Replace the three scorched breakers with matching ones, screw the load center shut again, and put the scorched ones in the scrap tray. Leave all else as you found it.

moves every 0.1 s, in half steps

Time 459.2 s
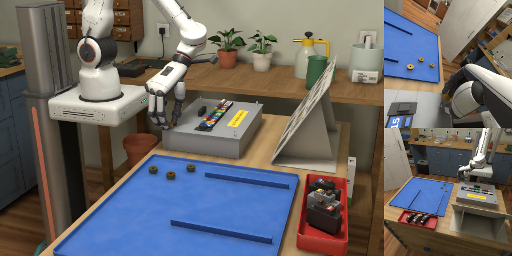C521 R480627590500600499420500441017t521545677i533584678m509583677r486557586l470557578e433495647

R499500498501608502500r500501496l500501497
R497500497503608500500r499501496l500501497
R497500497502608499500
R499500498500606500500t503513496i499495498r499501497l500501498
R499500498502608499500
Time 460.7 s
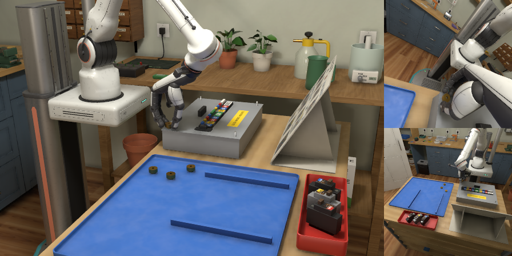C521 R479628590501600500415501552024t521543676i534589678m509588677r486559580l468559573e445503630

R498500501498396501500t499497500m500502500
R498500501498396501500m500501500r500500502l501499501
R498498501498396501500m500501500r500499503l501499502
R498498501498396501500t499500500
R498500501498396501500
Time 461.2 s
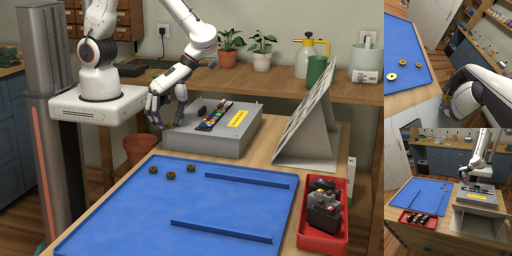C521 R479628590500600501410501457029t521541676i534590678m509591677r486558583l469558575e437496644

R498500501497398500500
R498500501499404498500t501502500i500499500m500498500r500499511l501497510
R498500504500434500500t501499500i500497500m500496500
R497500503499470498500
Ri500497500m500496500
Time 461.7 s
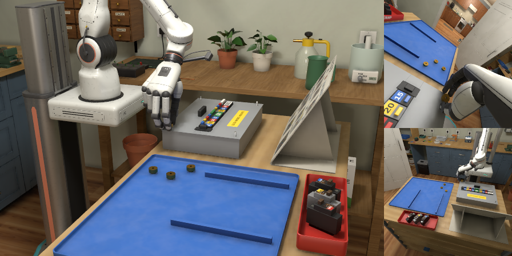C521 R479627590500600501459501409025t522541676i534588678m509588677r486557593l470555584e420492653

Ri500496500m500496500
R500500500498500501500m500496500
Ri500501500m500501500
Rt500504500i499500500m500499500r500501499l500500499
Rt500509499i499497499m500497499r500500496l501500496
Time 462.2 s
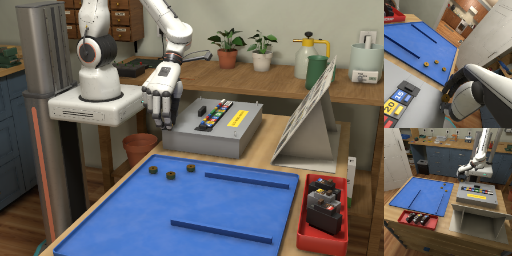C521 R479627590500600500460500409023t522541676i534586678m509585677r486557594l470555585e420492653

Rt501512498i499495499m500495498r500500496
R499500498500508500500t501511497m500496498r500500496l501501496
R499500498500544500500t501511497i499494498m499495498r500500496l501501496
R499500498500584500500r500500496
R499500498500604500500r500501496l501501497
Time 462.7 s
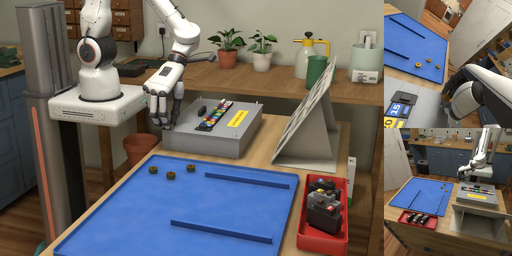C521 R479628590500600500433500426018t521544676i533584677m508582677r486557587l470556578e428493649

R499500498500608500500i500495499r500501496l500501497
R500498500501608502500r499501496l500501497
R502498499501606502500t502512497r499501496l500501497
R500500497501608502500
R499500498502606499500i499494498r500502498l500501498
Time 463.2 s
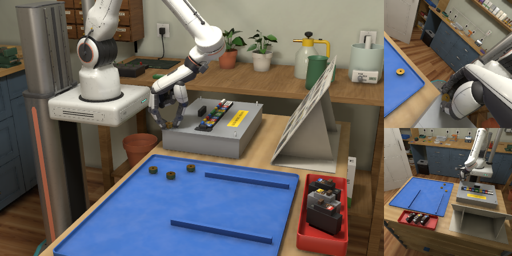C521 R479628590499600499402499518017t521545676i534584678m508582677r486558581l470558574e445501635

R499498498502606499500
R499498498502606499500
R499498498500606497500i498494498m500495498r499502499l500501499
R499498498500600497500t502508498i499495499m500496499
R499498498500564497500t500503500i500498500m500499500r500500499l501500500
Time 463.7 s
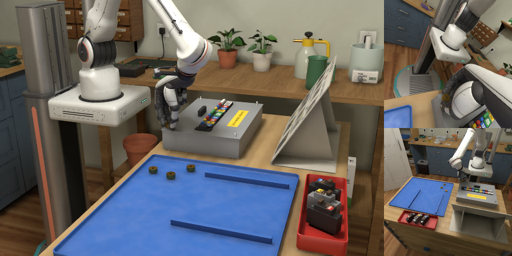C521 R479628590499600500460500591017t521545676i534584678m508583677r486561580l469560572e441504624

R499498498500516497500t500499500i501500500m500501500r501499501l500499501
R499500498500460497500t500499500i500501500m500501500
R499500498502416499500t500498499i500502499m500502499
R500500500500400500500t500497500i500503500m500502500
R498500501498394501500t500496500i500503500m500503500l501500500
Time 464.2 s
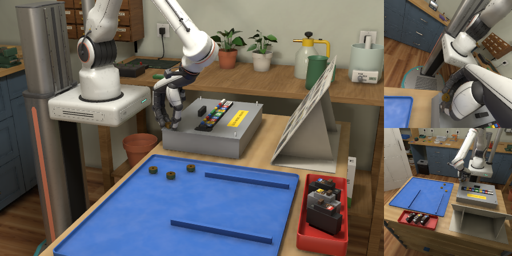C521 R480628590501600501427500568022t521543676i535586678m508586677r487560581l468559573e444504627

R497498500498394501500t500498500m500503500
R497498500498396501500
R498500501498396501500i500502500m500502500r500499502l501499502
R498498501498398501500i499503499m500502500l500499502
R500498500498398501500i499502499r499499503
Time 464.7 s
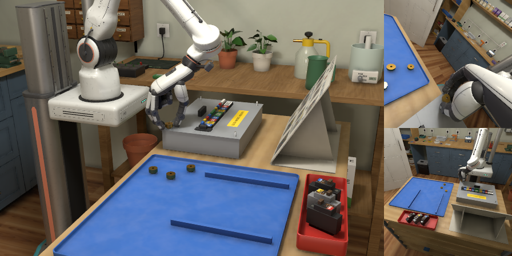C521 R479628590500600501403501476028t521541676i534590678m508589677r487559582l469558575e440498641

R498500501498398501500t500501501m500502500r499499503l500499502
R498500501500398500500r500499505l501499505
R497500503500404500500t500500501i500499501m501499501r500499510l501498509
R497500503499434498500i500494501m501496501
R497500503499468498500i500491500
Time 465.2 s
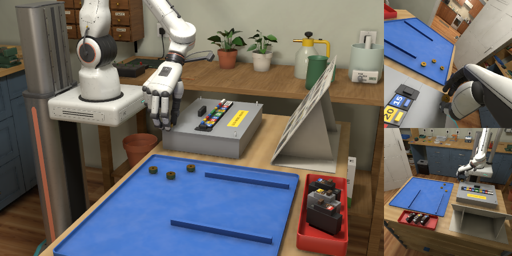C521 R480627590500600501455501411027t523542677i534591678m509590678r486557593l470555583e422492652

Ri500494500m500494500
R497502500498498501500t499502499i500500499m500499499
Rt499507498i499500499m500498498r500500498l501500498
Rt500511497i499497498m500498498r500500496l501501496
Rt500512497i499496499m499496498r500500496
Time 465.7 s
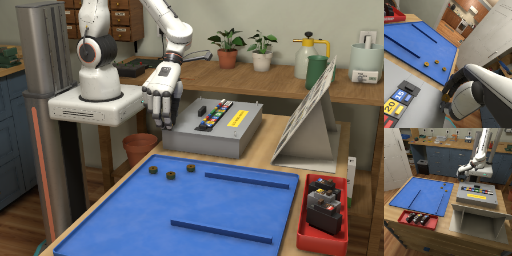C521 R480628590500600500460500408020t522543676i533585677m509585677r486557592l470556582e420492653

R497500500500508500500r500500496l501501496
R497500497499546498500r500500496l501501497
R497500497499586498500i500496499r500500496l501501497
R500500497498604501500t501511497r500501496l500501497
R499500498501608502500r500501496l500500497
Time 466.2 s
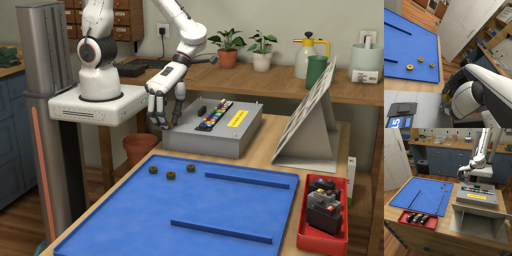C521 R480628590501600499419500441019t520544676i533583677m508584676r486557586l470557577e433495647

R499498498501606502500r500501496l500501497
R499498498501606502500r499501496l500501497
R499500498503606500500i499497499
R499498498502608499500t503511498r499502498l500501498
R499498498502608499500m500496499l500501499
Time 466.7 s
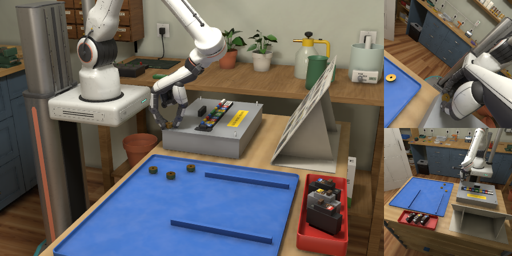C521 R480628590499600499404500527018t520545675i534584677m508585676r486559581l469559573e445502632

R497498500502608499500t504510498r500502499
R497500500500606497500t504510498i499495499r500502499
R497500500500600497500t503508498i499496499m500496499r500501499
R497498500502564499500t500503500i500498500m500499500r500499500
R497498500502516499500t499500500i500501500m500501500
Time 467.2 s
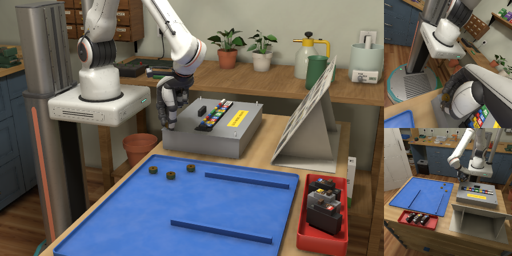C521 R479628590499600500468500595019t521545676i533585678m508585677r486561580l469560572e440504623

R497500500500460497500t500499500i500502500m500502500
R498500501500416497500t500498500i500502500m500502500
R500500500500398500500t500498500i500502500m500503500
R500500500501398502500t499498500m500502500
R500500500501396502500
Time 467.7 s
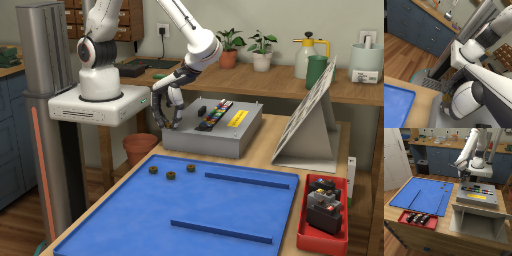C521 R479628590501600501414500552024t521543676i534587678m508589677r486560580l469560572e445503630

R501500502498396501500t499498500
R500500503498398501500
R498500501498396501500t499498500
R498500501498396501500
R498500501498396501500
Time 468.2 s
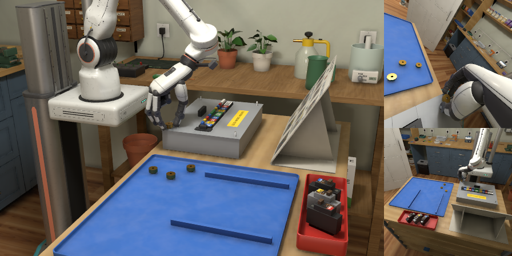C521 R480628590500600501409500458026t521542676i534588678m508589677r486560580l469560572e437496644

R497500503500396500500
R497500503500404500500t500501500i500498500m501499501r500497514l501496512
R497500503499434498500t500504501i500496501m501497501
R498500501497468500500t500499500i500496500m500496500
R498500501497490500500t499500500i500500499m500499500
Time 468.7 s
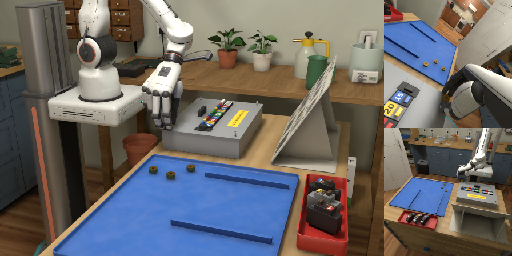C521 R480627590500600501459500409022t522542677i534585678m509586678r486557593l470556584e420492653

Rt500504499i500500499m500500499r500501499l501500500
Rt500508498i499498499m500498499r500500496l501501497
Rt501512497i499495499m500496498r500500496l501501496
R499502498500508500500r500500496
R497500497500544500500t500511498i500495499m500496499r500500496l501501496
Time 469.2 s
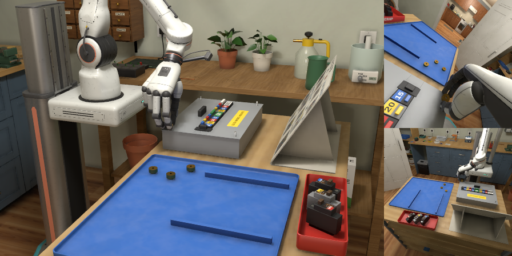C521 R480628590500600500458500409019t522544676i533584677m509584677r486557590l470557581e421492653

R497500497500584500500r500500496
R500500497500604500500t501512497i499497499r500501496l500501497
R500500500501608502500t503512497r500501496l500500497
R499500498501608502500t504513497i499496499m499495499r500501496l500500497
R499500498501608502500m499495498r499501496l500501497
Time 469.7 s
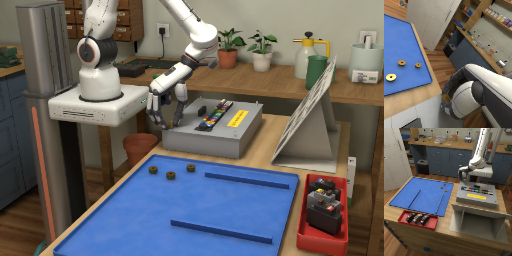C521 R479628590500600499403500477018t520545676i533583677m509584677r486558583l470557576e440498641

R499500498500608500500i499495499l500501497
R499500498502606499500r499502498
R499500498502608499500
R499500498502608499500
R499500498502606499500i499494498r500502499l500501499
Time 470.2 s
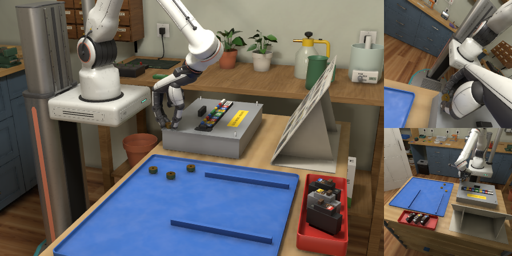C521 R480628590499600499429500570017t520545676i533583678m508584677r486559580l469559573e444504627

R499500498500598497500t503509498i499495499m500496499
R497500500500564497500t501503499i500498499m500499499r500500499l501500500
R497502500500518497500t500499500i500501500m500501500r500499501l500499501
R499502498500466497500t500499500i500502500m500501500
R500502500502428499500t500498500i500503500m500502500
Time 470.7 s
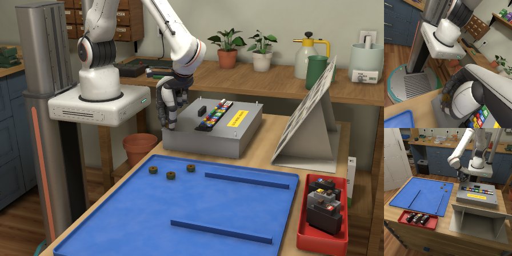C521 R479628590500600500459500591020t520544676i533585678m508586677r486560581l468559573e441504624

R500502500502412499500t500497500i500503500m500502500l501500500
R500502500500414500500t500500501i500498500m501501500r500497513l502497512
R500502503500440503500t500504500m501498500r500498512l502497511
R501502502500470503500t500509498i499495499m500496499r500499506l501499506
Rt499512497i499495498m500494498r500500496l501501496
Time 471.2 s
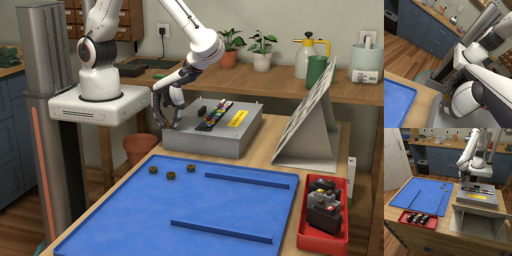C521 R480628590500600500414500551019t523545676i533584678m509587678r486557592l470556583e445503630

Ri499495498r500500496l501501496
Ri499494498m500494498r500500496l501501497
Rt499510497r500501496l500501497
Rt499513496i499493498m499493497
R498502501500502500500t500521494i499490497m499489496r500501496l500501497
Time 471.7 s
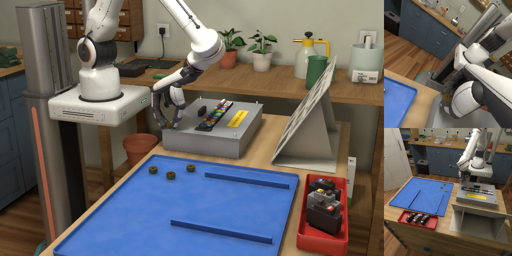C521 R480628590500600500414500550017t523547676i533584678m509586677r486558585l470557577e445503630

R498502501500512500500t500522493i498489497r500501496l500501497
R498502501502544499500i498489496m500489495l500501497
R498502501503576500500t501523492i498489496m500488495r499502498
R500502503501592502500r499502498l500501498
R500502503500588500500
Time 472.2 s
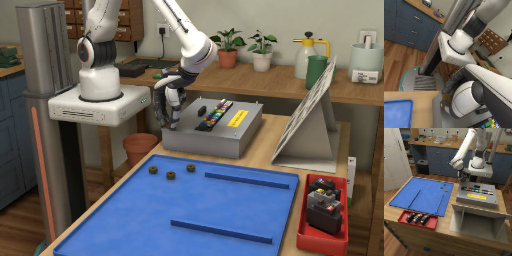C521 R479628590499600500439500579015t521548676i534582678m509585677r486559581l469559573e443504625

R500500503502556499500
R500500503
R500500503500504497500
hold
hold
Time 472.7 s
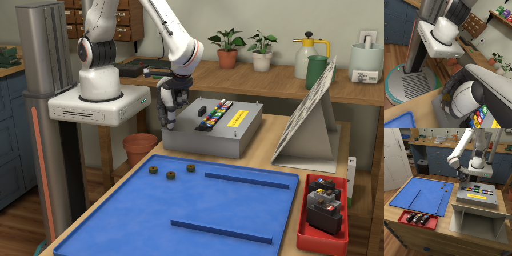C521 R479628590500600500469500595015t522547676i534582677m509585677r486560579l469559572e440503623

Rt502517495i498492498m499491497r500501500
R501500502500494500500t501506498i499497499m500497499
R501500502500462500500t500499500i500501500m500501500r500499500
R501502502502428499500t499499500i500501500r500499500
R500502500500414500500t499499500i500502500m500502500
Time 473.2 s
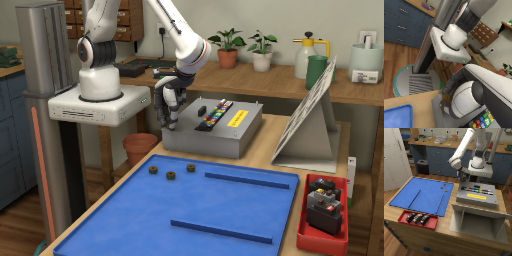C521 R479628590500600500452500587018t523546676i534584678m509586677r486560580l469559572e443504625

R498502501500414500500t498503500i499499500m500499500r500497514l501496513
R498502501500440503500t499512497i498493498m500494498r500498511l501497510
R501502502500470503500t499521494i498489497m500489496r500500505l501499505
Rt499524492i498489496m499488495r500500496l501501496
Ri498488496m499488495r500500496l501501497
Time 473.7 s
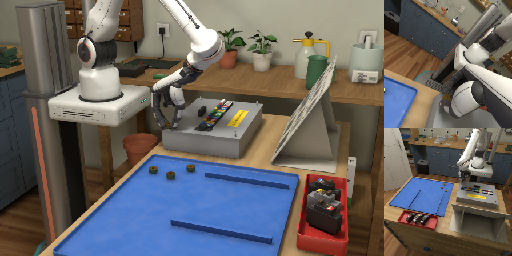C521 R480628590500600500414500550016t524548676i534583678m509586678r486558588l470557579e445503630

Rr500501496l501501497
Rm500488495r500501496l500501497
Ri498489496l500501497
R498502501500502500500r499501496l500501497
R498502501500512500500
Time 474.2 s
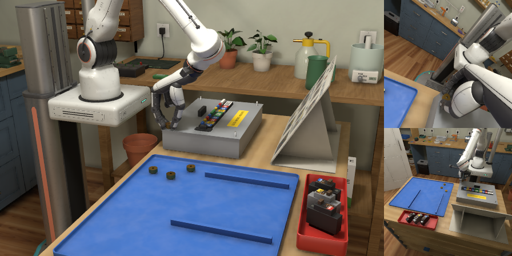C521 R480628590500600500414500551015t524548676i533583678m509586678r486558582l469558575e445503630

R500502503500544500500t498522492l500501498
R500502503502576499500r500502498
R500502503502590499500
R500500503502588499500
R501500502502556499500
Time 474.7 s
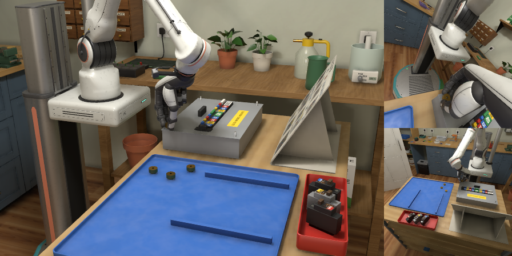C521 R479628590499600499461500592015t522548676i534582677m509586678r486561580l469559573e441504624

hold
R503500503
Rt502523493i498491497m499487495
Rt501517495i499493498m499490496
Rt500506499i500498500m500497499
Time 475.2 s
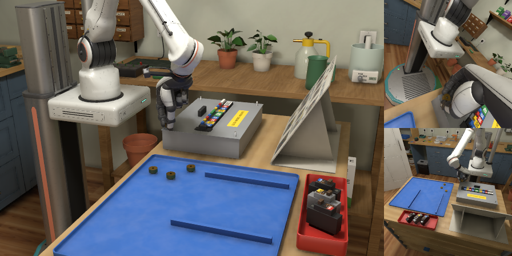C521 R479628590500600500469500595015t522547676i534582677m509586678r486561580l469559573e440503623

R503498503500494500500t500499500i500501500m500501500
R501500502500458500500t500499500
R501500502502418499500t499499500i499502500m500502500
R501500502500398500500t499498500i500502500m500503500
R501500502498396501500t498497499i500503499m500504500
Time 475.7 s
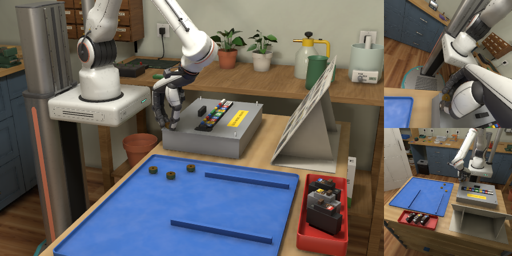C521 R479628590501600500427500568021t524545676i534585678m509589678r486561580l469559573e444503627

R500500503498396501500t497496499i500503499
R500500500500394503500i500502500
R500500500500394503500
R498498501498396501500t499498500
R498500501500396500500
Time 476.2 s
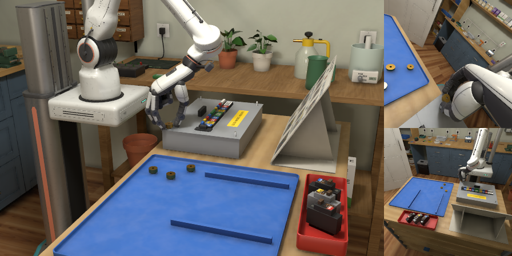C521 R479628590500600501401500486027t521542675i534587677m509591678r486561580l469559573e440498641

R500500500500394500500t500500501
R499498498498394501500t500501501
R500500500497402500500t499497501i500499500r500496514l501496512
R503500500499432498500i500496501m501499500
R497500503500474500500r500498512
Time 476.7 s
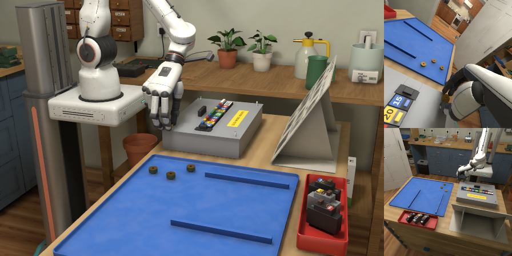C521 R479628590500600501455501411028t522540676i534586678m509592678r486557590l470555582e422492652

R499500498497534500500t499500500i500501500m500499500
R500500500497582500500t500507499i499500499m500496499r500501499l500500499
R503500500498602501500t501512498i499497498m500494498r500500496l501500496
R502500499501608502500t501513497i499495498m500494497r500500496l501501496
R500500497501608502500m500496499r500500496l501501496
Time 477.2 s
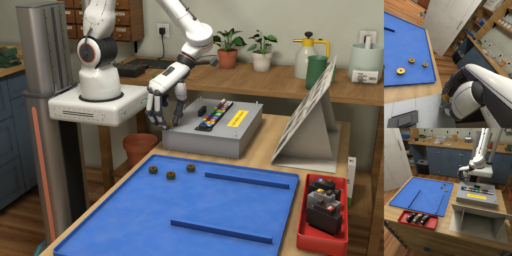C521 R480628590500600499409500459020t520544676i533584677m509587676r486557590l470556581e437496644

R499500498501606502500t503510498i500496499r500500496l501501496
R497500500501606502500m500497499r500500496
R497500500502606499500i499496499r500501496l501501497
R497500500502606499500t502509498i499495499m500496499r500501496l500501497
R497500500502608499500r500501496l500501497
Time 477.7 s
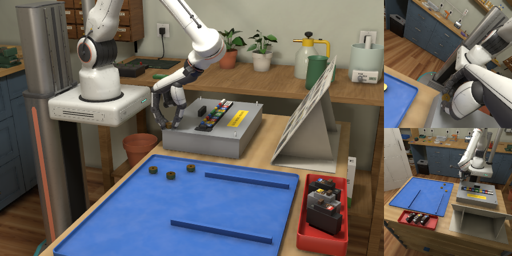C521 R480628590499600499416500554017t520546675i533583677m509586676r486558584l470557576e445503629

R498500501502608499500t503509498r499501496l500501497
R498500501500598497500
R498498501500562497500t505508498m499496498r499502498l500501498
R500498503
hold
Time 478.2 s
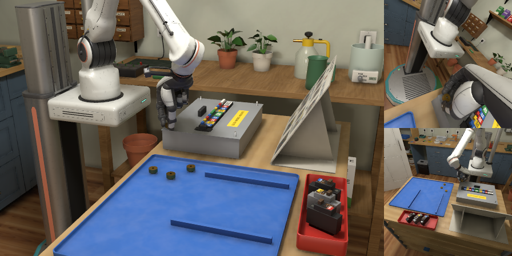C521 R479628590499600500469500595016t519547675i534582677m508586677r486560580l469559573e440504623

Rr500502499l500501500
Rt504506499i499497499m500497499r500501499
R503500503502502499500t501502500i500499500m500499500l501500500
R503500503502496499500t500499500i500501500m500501500r500499500l500499500
R501500502500464497500t500499500i500502500m500502500
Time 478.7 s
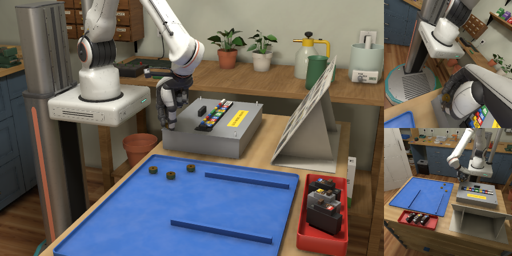C521 R479628590500600500465499594018t518545676i534583678m508587677r486560580l469559572e440504623

R501502502499428498500t500498500i500502500m500502500
R501500502500412500500t500498500i500502500m500503500l501500500
R501500502500414503500t502498501i499501501m501499501r500497514l502497512
R498500501500440503500m501497501
R498500501498470501500i499501500
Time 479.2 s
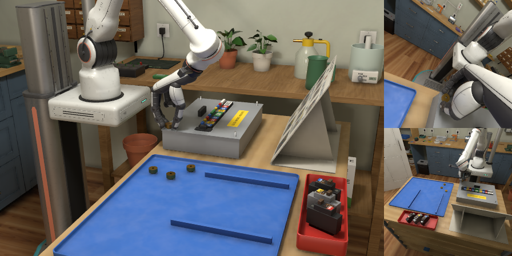C521 R479628590500600500415500552022t522543676i534586679m509587678r486557592l470556583e445503629

R499502498500488500500t499499500m500496500
Rt499504499i500496499m500499499r500501500
Rt500508498i500494499m499498498r500500496l500500497
Rt500512497i499492498m499496497l501500496
Rt501514497i499492498m499494498r500500496
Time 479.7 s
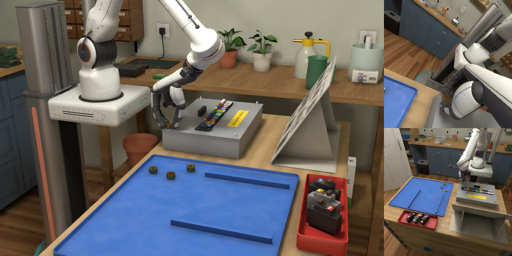C521 R480628590500600500413500550018t522545676i534585678m508585677r486557590l470556581e445503630

R498500501501504502500t502521493i498489496m500491496r500500496l501501496
R498500501501514502500t502522493i498488496m500491496r500500496
R498502501500544500500t502523493i497487496m500490496r500501496l501501497
R498502501500574500500r500501496l500501497
R498500501500590500500t505522493r500501496l500501497
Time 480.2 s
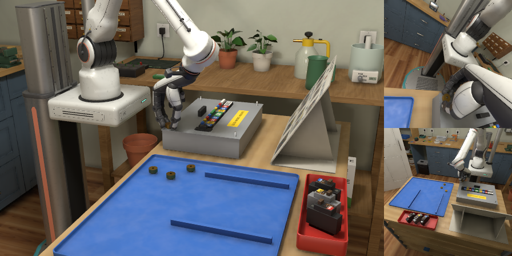C521 R479628590499600500440500580016t517547675i534582678m509587678r486557584l470558576e444504626

R500500503500586500500i498490496m499488495r499501496l500501497
R503500503502556499500t509522493m499486494l500501497
Rt511521494r499502498
R503500503
Rt513521494i497491497r500502498l500501499
Rt510516496i498493498m499490496r500501499
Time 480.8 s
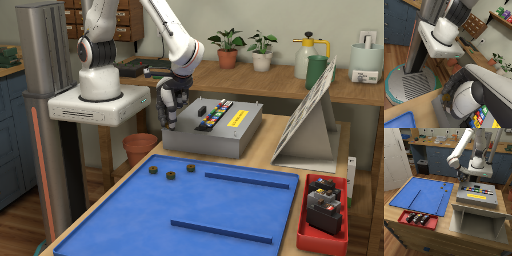C521 R479628590499600500469500595014t515548675i534581677m509586677r486559581l469559573e440504623

R501500504500496497500t503505499i499498499m500497499l501500500
R501500504500490500500t500499500i500500499m500501500r500499501l500499501
R503498503500490500500t500499500i500501500
R501492502500494500500t500499500i500502500m500502500
R501478502t500499500i500502500m500502500
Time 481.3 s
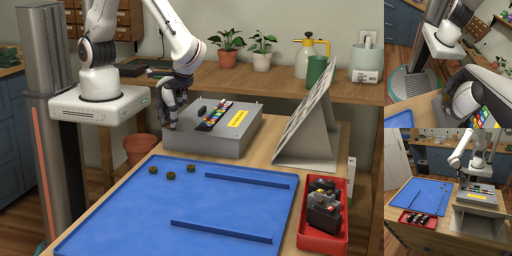C521 R479627590500600500463500593019t515546676i535584678m509587678r486559581l468559573e440503624

R501468502t501495500i500506500m500506500r500500501l501500501
R498476501t503490500i500514500m500509500r500499503l501498505
Rt504492500i499512500r500499508l501499505
Rt504495501i499507501r500499507l500499505
Rl500500504
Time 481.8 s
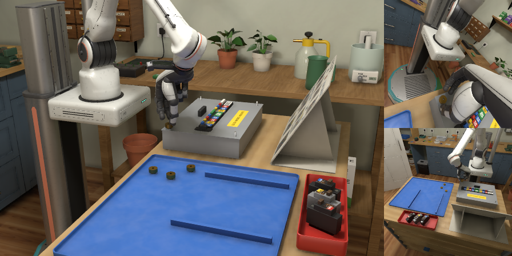C521 R479623590500600500463500593039t519537676i534597678m509597678r486557588l469557578e439502626

R499496498t502499501r500500503
R500480497500496500500r500500503l501500502
R502466493500488500500r500500503l501500502
R506466479500462500500r500500503
R515476462500434500500l500499502
